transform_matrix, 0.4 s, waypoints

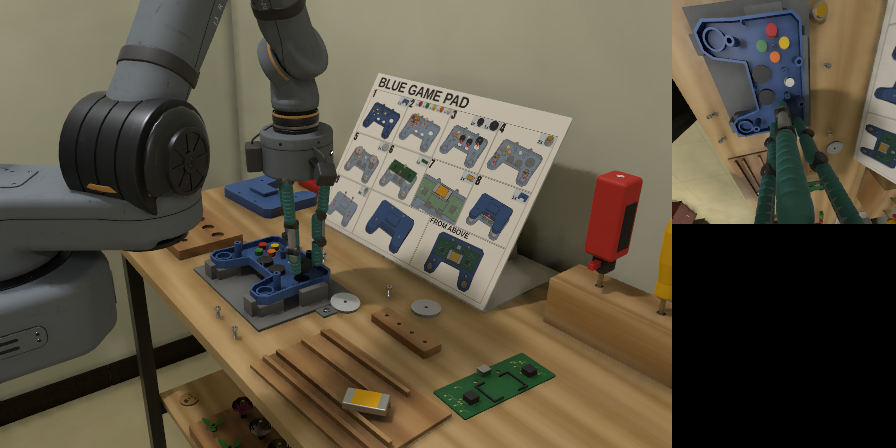R 462 68 59, 1 -1 -100, 83 56 0, 30. Base. Camera 13 -639 486, 54 74 -41, 81 -59 0
matrix: -0.562 0.827 0.012 0.462 0.827 0.562 -0.012 0.068 -0.017 0.004 -1.000 0.059; gripper: 0.030
base: 0.000 0.000 0.000

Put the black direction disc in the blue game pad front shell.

matrix: -0.561 0.828 0.012 0.462 0.828 0.561 -0.012 0.067 -0.017 0.004 -1.000 0.044; gripper: 0.026
